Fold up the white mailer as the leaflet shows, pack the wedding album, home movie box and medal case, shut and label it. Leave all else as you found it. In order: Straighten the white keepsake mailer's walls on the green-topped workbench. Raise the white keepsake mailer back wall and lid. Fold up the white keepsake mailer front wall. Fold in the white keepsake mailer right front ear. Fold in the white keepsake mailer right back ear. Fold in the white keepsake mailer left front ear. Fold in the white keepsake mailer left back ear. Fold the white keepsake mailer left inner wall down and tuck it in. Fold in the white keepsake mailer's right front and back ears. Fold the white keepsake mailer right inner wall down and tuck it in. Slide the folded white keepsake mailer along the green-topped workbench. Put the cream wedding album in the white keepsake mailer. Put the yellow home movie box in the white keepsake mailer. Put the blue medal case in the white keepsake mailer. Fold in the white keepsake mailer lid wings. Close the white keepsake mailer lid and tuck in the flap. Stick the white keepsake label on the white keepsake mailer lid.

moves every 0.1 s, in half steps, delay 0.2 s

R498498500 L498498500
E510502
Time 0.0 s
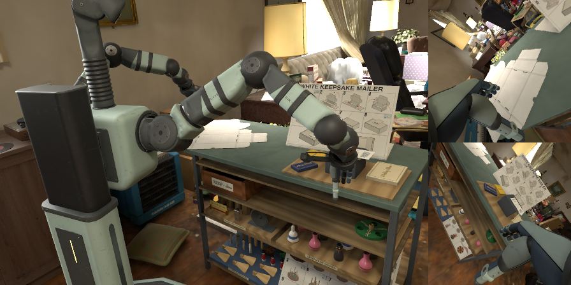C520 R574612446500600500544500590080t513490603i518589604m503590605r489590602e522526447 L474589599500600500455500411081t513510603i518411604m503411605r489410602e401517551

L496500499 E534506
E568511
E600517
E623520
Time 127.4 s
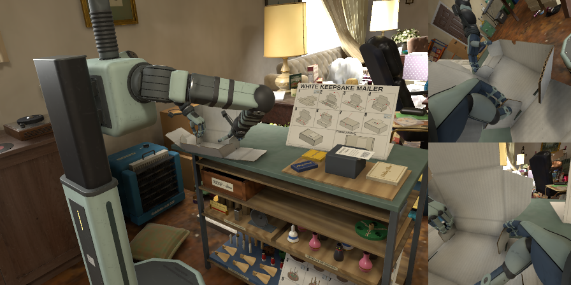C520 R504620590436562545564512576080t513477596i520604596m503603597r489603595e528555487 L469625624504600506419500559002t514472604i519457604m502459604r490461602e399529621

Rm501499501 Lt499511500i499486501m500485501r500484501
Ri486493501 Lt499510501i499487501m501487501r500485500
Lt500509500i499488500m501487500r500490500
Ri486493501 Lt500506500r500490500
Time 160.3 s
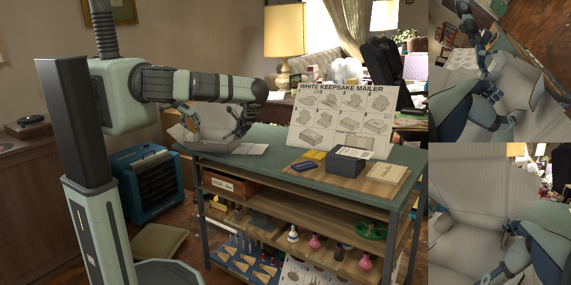C520 R507621599432568527551518584080t513478596i520599598m502603597r489602595e525552502 L462613624507599515408500539044t512489604i518432605m503432605r490432602e377526624

Ri477503493 L506560513494498503500
Ri477504493 L500538503
Rm518482504
Ri477505493
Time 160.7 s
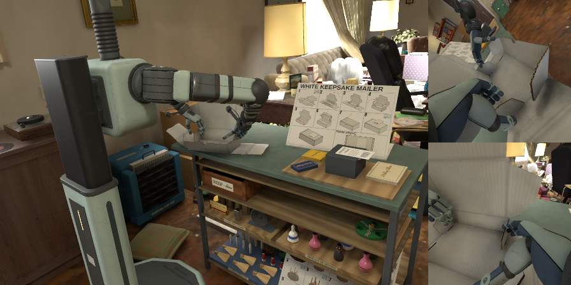C520 R507621599432568527551518584080t513478596i521599598m502603597r489602595e526552502 L466624630504599510407500538044t512489604i518432605m503432605r490432602e385534625

hold
Ri476505492m517481504
Lt500498500i500501500r500501500
Rm517480504 Lt500494500i500504500m500504500r500504500
Ri476506492 Lt500494500i500505500m500505500r500505500
Lt500495500i500505500m500505500r500505500
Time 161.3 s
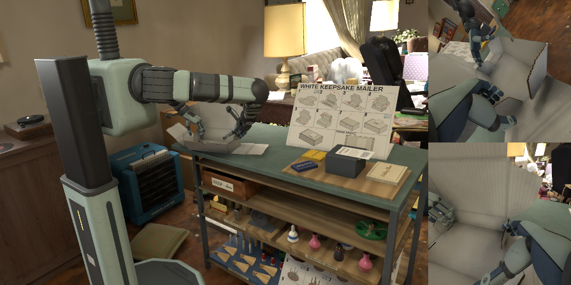C520 R507621599432568527551518584080t513478596i521600598m502604597r489602595e526552502 L466624630504599510407500538044t512489604i518432605m503432605r490432602e386535624

Ri476506491m517479504 Lt500496500i500505500m500505500r500505500
Lt500496500i500505500m500505500r500504500
Lt500496500i500505500m500505500r500505500
Ri476507490m517478504 Lt500496500i500505500m500505500r500504500
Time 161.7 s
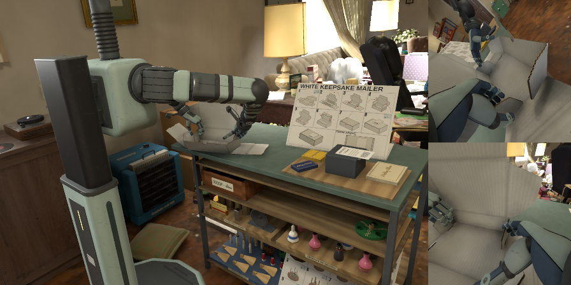C520 R507621599432568527551518584080t513478596i521600598m502603597r489602595e526552502 L466624630504599510407500538031t513482605i518438605m503438605r490438602e386535624

Lt500496500i500505500m500505500r500504500
Ri476508490m516478504 Lt500496500i500505500m500505500r500504500
Rm516477504 Lt500496500i500505500m500505500r500504500
Lt500495500i500505500m500505500r500504500
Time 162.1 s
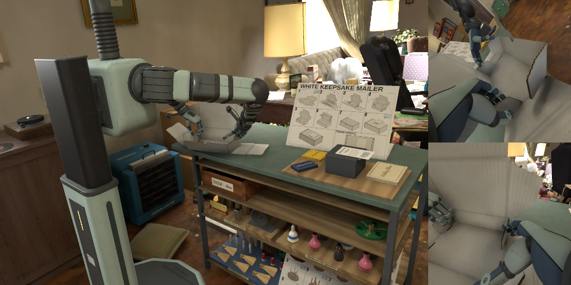C520 R507621599432568527551518584080t513478596i521599597m502603597r489602595e525552502 L466624630504599510407500538021t513478605i518445605m503444605r490444602e386535624

Ri476508490 Lt500495500i500505500m500505500r500504500
Ri476509490 Lt500495500i500505500m500505500r500504500
Ri476509489m516476504 Lt500495500i500506500m500505500r500504500
Lt500495500i500506500m500501500r500504500
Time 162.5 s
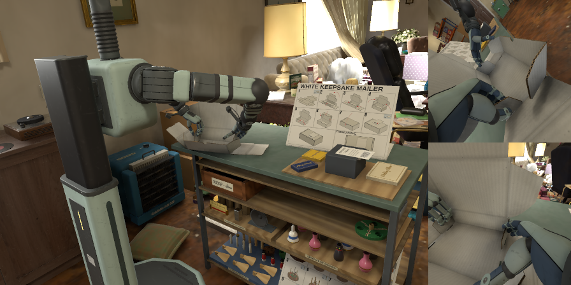C520 R507621599432568527551518584080t513478596i521600597m502603597r489602595e526552502 L466624630504599510407500538009t513472605i518451605m503451605r490449602e386535624

Rm516475504 Lt500495500r500505500
Ri476510489 L500500497t500497499m500502499r500505500
L503500497t501487495i499509496m500505498r500502499
Ri476510488 L503500497t502477489i498514493m501508496r500504498
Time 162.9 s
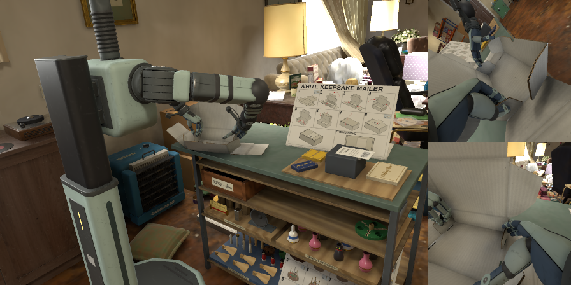C520 R507621599432568527551518584080t513478596i521599598m502603597r489602595e525552502 L466624630504599510407500538001t513468605i518455606m503453606r490453602e386535624

Ri476510488m515474504 L503498497t504472485i498516492m501508496r501504498
Li498515493
L501498499
Ri476511488
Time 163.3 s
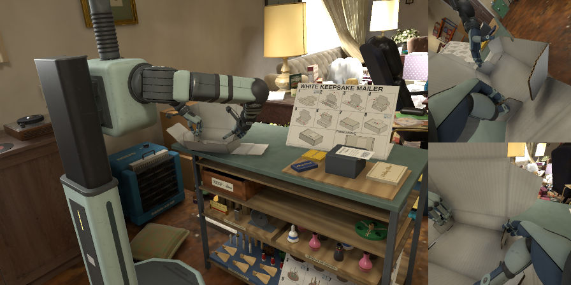C520 R507621599432568527551518584080t513478596i521600598m502603597r489602595e525552502 L466625630504599510407500538000t513467604i517457605m504456604r489455602e386535624

Ri476511487m515473504
Ri476511487m515474504
R496506493501500510500t500496497i476515483m516478502r500504497
R499500493506502516500t500494495i476518479m517482501r500506495
R503492495510502520500t500495496i476518478m517482501
R507486496513504521500i476518478m518482502
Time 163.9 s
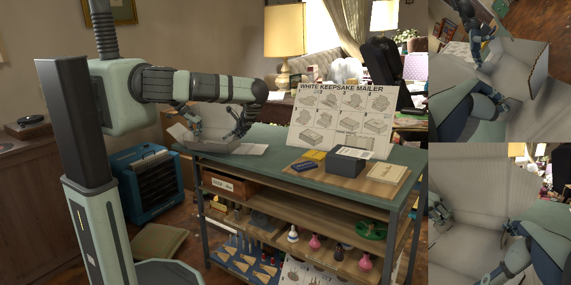C520 R507621599431567527551518584080t513476596i521600597m502604597r489603594e526552501 L466624630504599510408500538000t513466604i518457606m504456604r490455602e386535624

R507484499512502513500t500499499i476518477 L497498500497500503500
R507490505508502506500m518481505 L497498503493500504500
R505494509506502500500i475518477m519481506 L500498506491500505500
R504496510504500499500i475519477 L500500506491500505500
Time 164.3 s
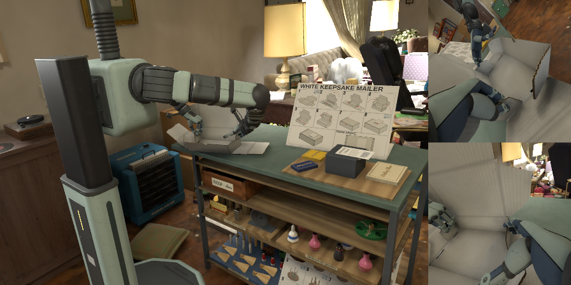C520 R508619599425557533550517585080t513471592i521603594m501607591r489608590e526555498 L467624630504600509408500538000t513466604i518457606m504455605r490455602e387535624

R507496510504500499500i475519476m519480507 L500498506490498504500
R505496509506500500500i475518475m519479508 L500498503488498505500
R503496506506502500500 L499500501
Rm519478509 L497502500497500503500
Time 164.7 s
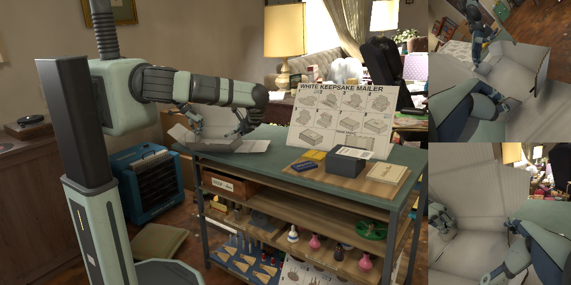C520 R509619601425557533550516585080t513471591i521606593m501609590r489608590e525555500 L467623631501600503408500539000t513466604i518457606m504456605r490455602e389535624

Ri475518475m519478510 L496502498
Ri475518474
Ri475518474m519476510
Rm518473511
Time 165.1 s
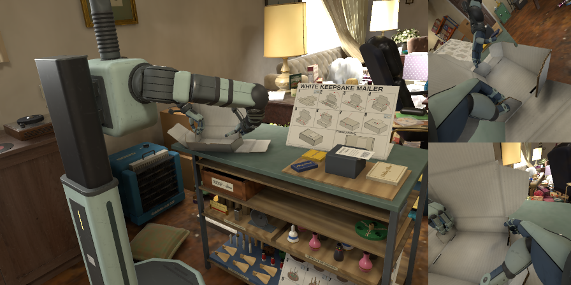C520 R509619602426558534551515585080t513471591i521606593m501610590r489608590e525556501 L468623631499600499408500538000t513466604i518457606m504456604r490455602e390535624

Rm518470511
Rm518469511
Rm518468511 Lt503474487i498516492m500506498
R496498493m517467511 L499500496500502500500
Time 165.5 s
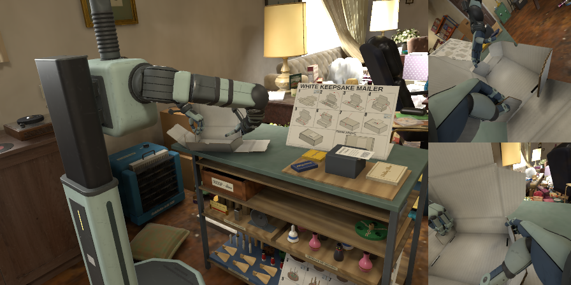C520 R510619602426557535551514585080t513471591i519607591m501614590r489608590e525556501 L467623631499600499408500538000t514466604i518456606m504456604r490456602e390535624

R492498483501504501500m517466510 L500500492500506500500
R489498470501512501500e505514461 L502500487500512500500
R485498457503516503500e507514448 L504500480500516500500
R483498448503518503500m517466509 L506500476500518500500
